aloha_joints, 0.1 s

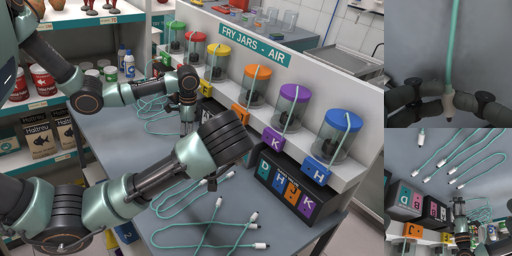R joints 32 -7 96 38 -113 -149, 556 -42 1070, 9 66 -75, -99 14 0, 126, tips 0 -75 146, 12 74 147, -12 74 147. L joints 26 7 79 9 -101 -108, 570 280 873, 7 -3 -100, 29 96 -1, 6, tips 0 13 128, 12 -10 130, -12 -11 131. Torso joints 779. Base. Camera 410 -530 1516, 17 79 -59, 99 -15 7
[0.457, 0.121, 1.371, 0.149, -1.754, -1.881, 0.05, 0.000, 0.013, 0.128, 0.012, -0.010, 0.130, -0.012, -0.011, 0.131, 0.562, -0.129, 1.674, 0.666, -1.977, -2.592, 1.00, 0.000, -0.075, 0.146, 0.012, 0.074, 0.147, -0.012, 0.074, 0.147, 0.779, 0.000, 0.000, 0.000]

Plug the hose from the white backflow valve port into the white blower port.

[0.478, 0.132, 1.349, 0.140, -1.746, -1.743, 0.00, 0.000, 0.000, 0.120, 0.012, 0.001, 0.124, -0.012, 0.002, 0.124, 0.561, -0.129, 1.674, 0.667, -1.977, -2.592, 1.00, 0.000, -0.075, 0.146, 0.012, 0.074, 0.147, -0.012, 0.074, 0.147, 0.779, 0.000, 0.000, 0.000]
